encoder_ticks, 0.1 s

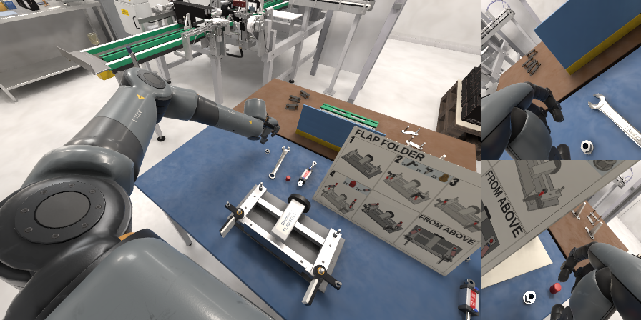R joints 70 75 -123 57 10 33 89, 618 -505 82, -1 1 -100, 91 42 0, 18, tips 17 22 108, 26 70 109, 6 44 75, -13 40 67. L joints 75 57 -104 80 56 -28 64, 712 255 85, -1 -1 -100, -100 6 1, 18, tips 17 -22 107, 26 -70 109, 6 -44 75, -13 -40 66. Torso joints 756. Base. Head 31 49. Camera 119 39 658, 56 34 -76, 52 -86 0
2843,2897,650,2700,2163,2428,3057,18,17,22,108,26,70,109,6,44,75,-13,40,67,2898,2696,870,2958,2690,1729,2777,18,17,-22,107,26,-70,109,6,-44,75,-13,-40,66,756,0,0,2048,2401,2606

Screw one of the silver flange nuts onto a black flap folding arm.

2793,2858,682,2685,2188,2393,3025,18,17,23,107,26,70,109,6,44,74,-13,40,67,2848,2648,883,2891,2634,1747,2813,18,17,-22,107,26,-70,109,6,-44,75,-13,-41,66,756,0,0,2048,2401,2606
